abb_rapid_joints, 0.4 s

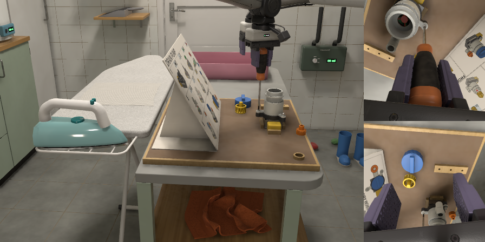R joints 60 41 -77 85 -112 81 75, 560 -260 218, 0 0 -100, -52 -85 0, 70. L joints 78 1 -109 94 76 -73 -107, 391 -99 231, -1 0 -100, 43 90 0, 29. Torso joints 601. Base. Camera -378 854 523, 72 -59 -38, -64 -77 -1
T_ROB_R: MoveAbsJ [59.9,40.9,-76.7,84.8,-111.8,80.9,74.6], vmax, fine, tool0;
T_ROB_R: g_MoveTo 69.9;
T_ROB_L: MoveAbsJ [77.6,0.8,-108.7,94.4,76.0,-72.7,-107.5], vmax, fine, tool0;
T_ROB_L: g_MoveTo 28.8;
Set_torso [600.6];
Set_base [0.0,0.0,0.0];

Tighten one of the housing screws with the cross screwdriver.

T_ROB_R: MoveAbsJ [59.9,40.9,-76.7,84.8,-111.8,81.0,74.6], vmax, fine, tool0;
T_ROB_L: MoveAbsJ [77.8,0.9,-108.3,95.0,75.8,-73.3,-100.8], vmax, fine, tool0;
T_ROB_L: g_MoveTo 0.2;
